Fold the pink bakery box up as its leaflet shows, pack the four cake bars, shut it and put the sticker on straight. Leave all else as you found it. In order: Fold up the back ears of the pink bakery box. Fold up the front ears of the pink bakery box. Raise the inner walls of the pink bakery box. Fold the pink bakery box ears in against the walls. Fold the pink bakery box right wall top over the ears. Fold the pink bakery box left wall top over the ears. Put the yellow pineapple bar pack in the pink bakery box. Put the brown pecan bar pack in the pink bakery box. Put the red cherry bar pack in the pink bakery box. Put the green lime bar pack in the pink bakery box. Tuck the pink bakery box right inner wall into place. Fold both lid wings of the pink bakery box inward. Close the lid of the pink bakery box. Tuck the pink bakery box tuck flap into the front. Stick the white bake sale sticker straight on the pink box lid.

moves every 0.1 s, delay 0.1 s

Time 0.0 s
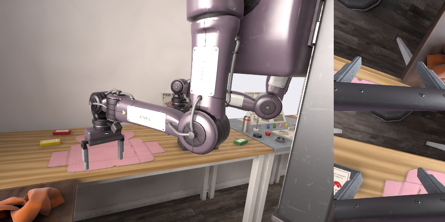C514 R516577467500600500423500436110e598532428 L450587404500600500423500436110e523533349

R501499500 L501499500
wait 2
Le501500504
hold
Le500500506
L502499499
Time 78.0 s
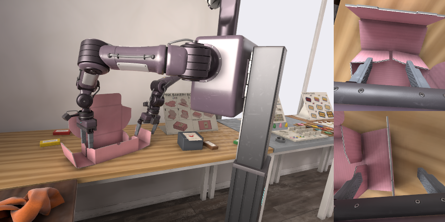C514 R473603514472596510571514570110e538499554 L411598462501600500429501571066e445497404

R494507491
R492502492
R492500493
R495500496
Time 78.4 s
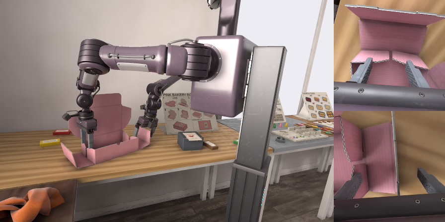C514 R470604511473596511570512570110e533501550 L411598462500600500429500571066e445497404

R499500498
hold
hold
R497499505496500504500
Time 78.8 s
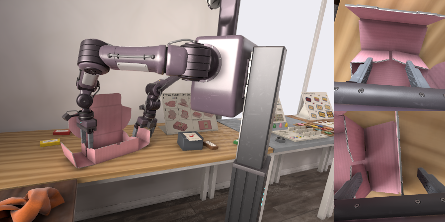C514 R470604510473596511570512570110e533501549 L411598462500600500429500571066e445497404

R494498509491500507500
R492497512488500510500
R490496513487499512500
R490496513486499512500
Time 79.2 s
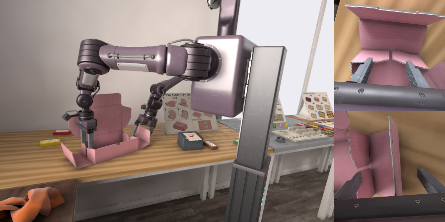C514 R466603515460592495567533567110e546503558 L411598462500600500429500571066e445497404

R491497509486499512500e531506515
R492498504486500513500
R493499499486500513500
R495500496486499513500
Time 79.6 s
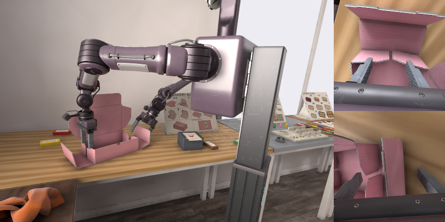C514 R462602517444579476558558557110e558507564 L411598462500600500429500571066e445497404

R495499495487499513500
R496499496489500511500
R497500496492500509500
R495500494494500506500
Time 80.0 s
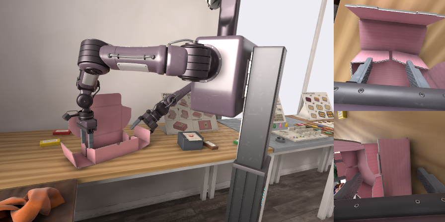C514 R461602515432564463546576546110e565514564 L411598462500600500429500571066e445497404

R491499493496500503500
R489498491498500502500
R490496491
R492493493501502502500
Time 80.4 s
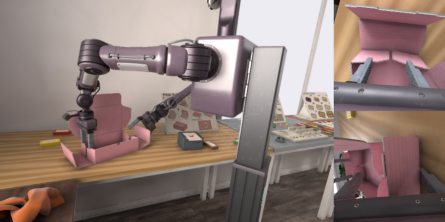C514 R457601512430560461544579543110e563516563 L411598462500600500429500571066e445497404

R492490493503505503500
R493488493504507504500
R493486492504508504500e496499499
R494487493504509505500e495501498
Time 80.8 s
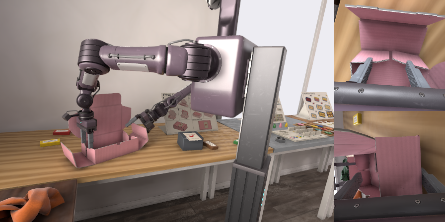C514 R454596510424558472544579543110e562516563 L411598462500600500429500571066e445497404

R494489493503508506500
R496494495502505504500
R498498498
hold
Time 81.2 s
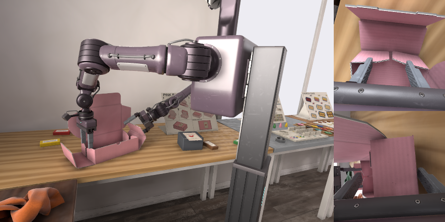C514 R452593508419555480543579543110e561517563 L411598462500600500429500571066e445497404

hold
R496496496499502503500
R493493494499504506500
R492493492498503505500
R492495492497501504474
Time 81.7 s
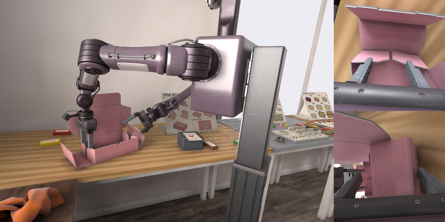C514 R451591507416551483541582541110e561519562 L411598462500600500429500571066e445497404

R494502494496500505500
R497509497495499505500
R499508499
R499503499499500501500
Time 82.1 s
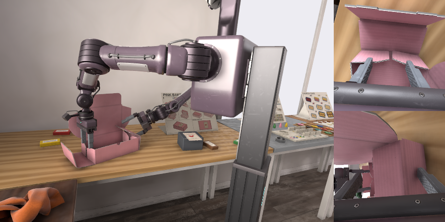C514 R449593505413545480536586536106e560523560 L411598462500600500429500571066e445497404

hold
R499500498500500501489
hold
R498500496500500500481
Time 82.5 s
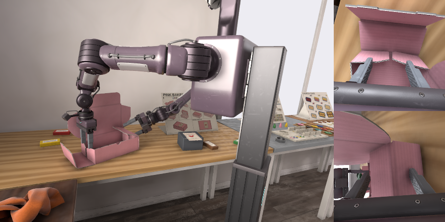C514 R449594506413544481536586536075e560523560 L411598462500600500429500571066e445497404

R498505497504500495500
R498508495507499491493
R498510496509499490500
R498509496510499490500
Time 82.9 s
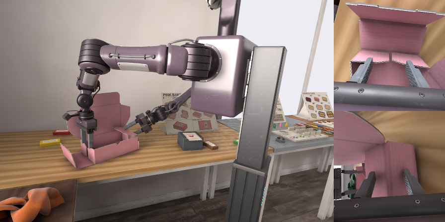C514 R449596506417554485544579543054e557521560 L411598462500600500429500571065e445497404

R498505497506500494500
R498502498 L500508498500500500500
hold
hold
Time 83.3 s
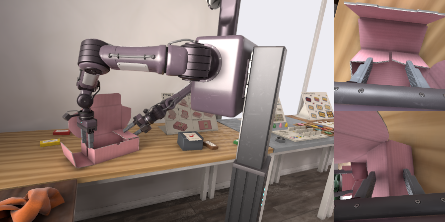C514 R449598505421561489549572549054e554520559 L411598462500600500429500571065e445497404

R498505498504499495495e487495496
R498508498509499490490
R498507498509500490489
R499505499508500492500
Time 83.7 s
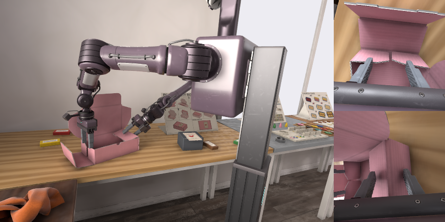C514 R449601505429570496556561556046e549518557 L411598462500600500429500571065e445497404

R498502498507500493500
R499503499508500493491
R500505500509500491500
R499505499510500489497
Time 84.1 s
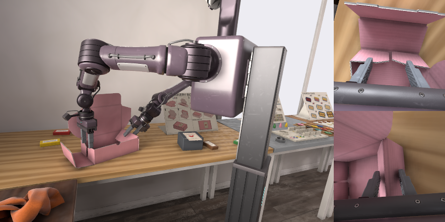C514 R449602505438578505563546563036e542517553 L411598462500600500429500571065e445497404

R499506500511500489500
R497507501511500490500
R496508502510500491500
R497507502510501492500
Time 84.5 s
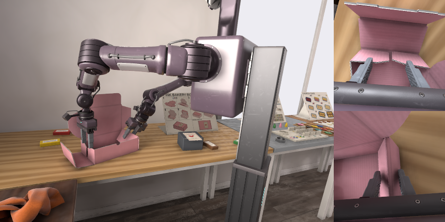C514 R449604506450585518568525568034e532517545 L411598462500600500429500571065e445497404

R498508501509501492500
R499508501508500492500
R499508501508500492500
R499507500508500493467
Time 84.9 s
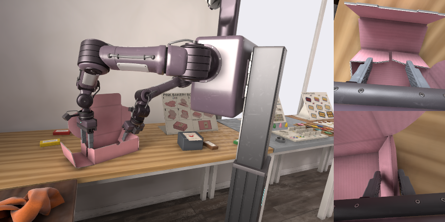C514 R448607506460587529571510570033e526518537 L411598462500600500429500571065e445497404

R500505500505500495500
R501503501502500497500
R502501502
R504501504
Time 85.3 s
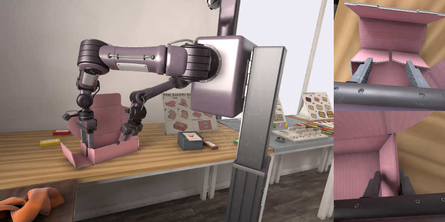C514 R449608507466587535571500570024e522519531 L411598462500600500429500571065e445497404

R502500502
R501500501500499500500
R500500500
hold
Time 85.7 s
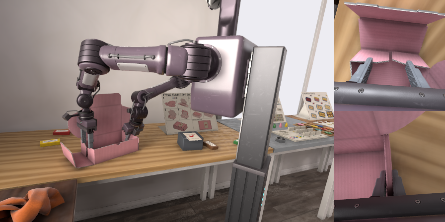C514 R450608508466587535571500570010e523519533 L411598462500600500429500571066e445497404

hold
hold
hold
hold
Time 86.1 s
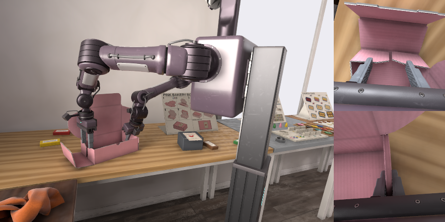C514 R450608508466587535571500570009e523519533 L411598462500600500429500571065e445497404

hold
hold
hold
hold
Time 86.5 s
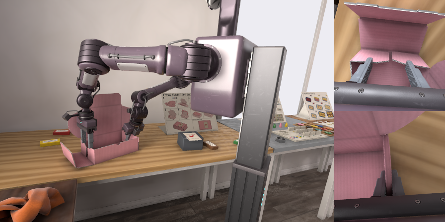C514 R450608508466587535571500570009e523519532 L411598462500600500429500571065e445497404

R500505500501500499506
R501510501502500498500
R501515501502500498500
R501519501502500498500
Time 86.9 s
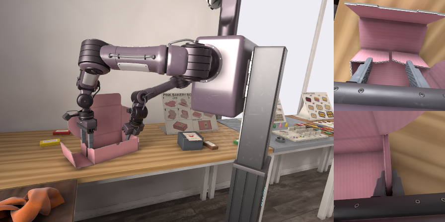C514 R450608508466587535571499570009e522519532 L411598462500600500429500571065e445497404

R501524501
R501523501502500498506
R500521501
R500519502
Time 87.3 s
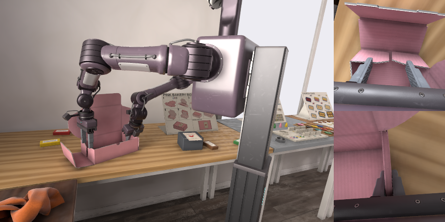C514 R451611508469589533571499570010e522520531 L411598462500600500429500571066e445497405

R499518502505499501500
hold
R499517502
R499513502 L501507499
R499508502 L502505500
R499507502 L503504501
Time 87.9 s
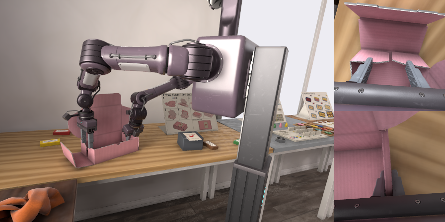C514 R451611508469589533571498570009e522520531 L411598462500600500429500571066e445497405

L504500501501501500540
L502480500502504501540
L498460498504509502540
L492467495508519505540
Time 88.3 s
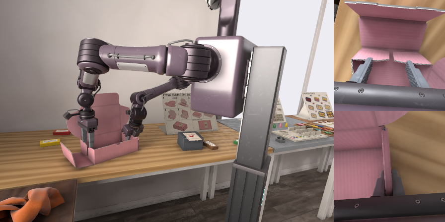C514 R450611507469589533571498571009e522520532 L411592463499600502433498574067e445493399

L489487493511527507536
L488497493512530508500e504496468
L488498494513531508500
L489497494513531508500
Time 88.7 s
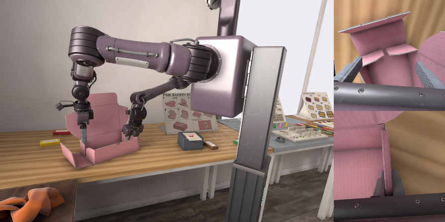C514 R450611507469589533571498571009e523520532 L406585460493598520470478593108e447490384

L489497494513531508500
L489497494513531508500
L490497493512531508500
L491496493512531508500
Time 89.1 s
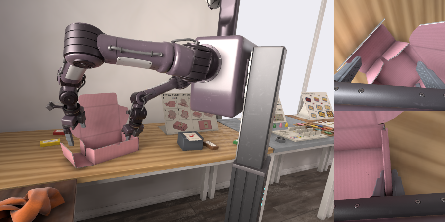C514 R450611507469589533571498571009e523520532 L402584457495592540513461591110e449492375

L492497493512530508500
L493497494511525507500
L495498496508519505500
L498499498504510502500
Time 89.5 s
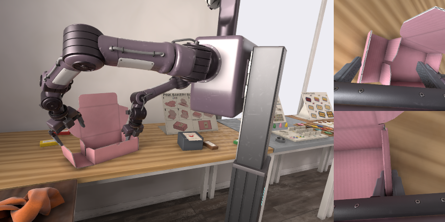C514 R450611507469589533571498571009e523520532 L398583454507582556557450565110e450493373

hold
L501500500500500500500
hold
L501501500
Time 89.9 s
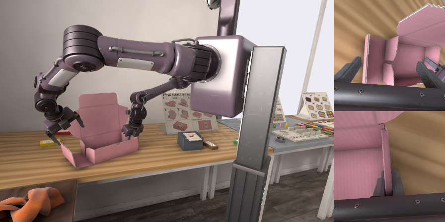C514 R450611507469589533571498571009e523520532 L397582453510581558561449561110e450493373

L501508500501501496500
L500516500502503492500
L499523500503504490500
L499526499505504488500
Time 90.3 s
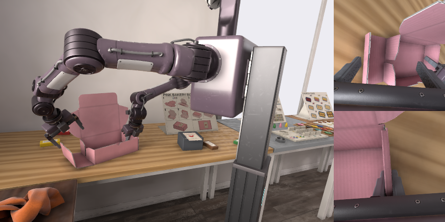C514 R450611507469589533571498571009e523520532 L397587453518579559559443558110e448498380

L501527499506503487500
L504526501506503488500
L506521502506502491500
L506515503505501494500
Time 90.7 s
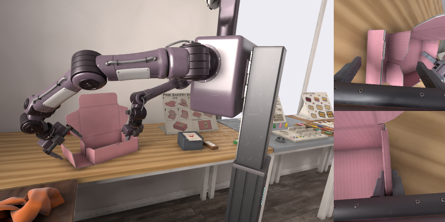C514 R450611507469589533571498571009e523520532 L398599453535568564549428549110e447512393

L508508506503500496500
L510501511502500498500
L510495512
L506492507
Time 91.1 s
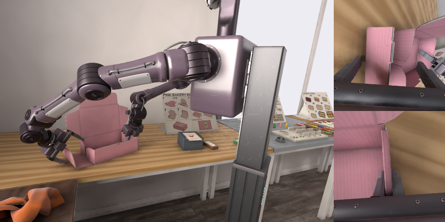C514 R450611507469589533571498571009e523520532 L401602457539563567546423545110e447514394

L505490505502498500500
L507491506503496500500
L508493507504495501500
L509494509505495501500
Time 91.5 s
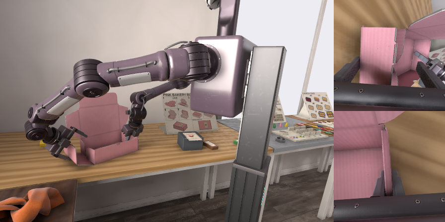C514 R450611507469589533571498571009e523520532 L403598459536561571544422545110e448512386

L509494508504496502500
L508492507503495502500
L507491506505493502500
L506491505506493503500
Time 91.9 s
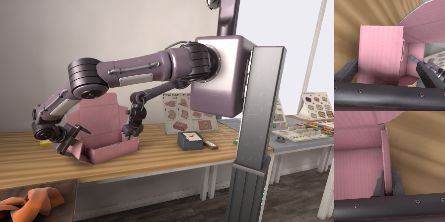C514 R450611507469589533571498571009e523520532 L406595462528558577543421544110e451512376

L504493504504495502500
hold
hold
hold
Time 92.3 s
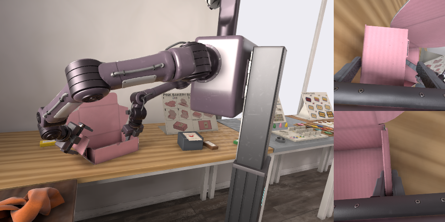C514 R450611507469589533571498571009e523520532 L407593463522555581542420543110e452512372

L504496503503498500500
L507493505505496499500
L509492506505497498500
L509495507504499497474
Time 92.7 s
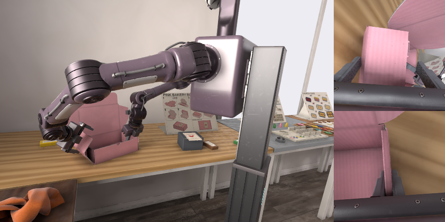C514 R450611507469589533571498571009e523520532 L409592464519551584540418540110e454513368

L507503506504500496500
L505510503504500495500
L503509502503500496500
hold
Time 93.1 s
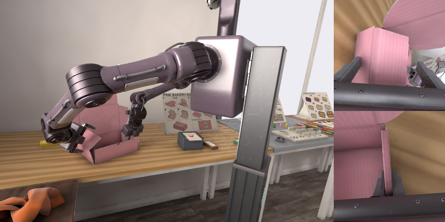C514 R450611507469589533570498571009e523520532 L410593466521545587536414536102e454516370

L502499501501500500479
L502499501
hold
L501503501497501502482
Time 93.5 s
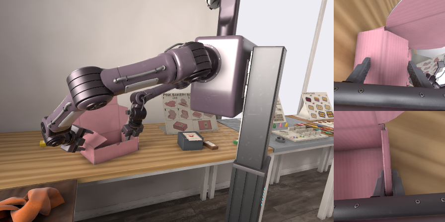C514 R450611507469589533570498571009e523520532 L411593466521544587536413535074e454517369

L500509501493500506500
L502511503490500510494
L503511502489501511500
L502508500492501508500
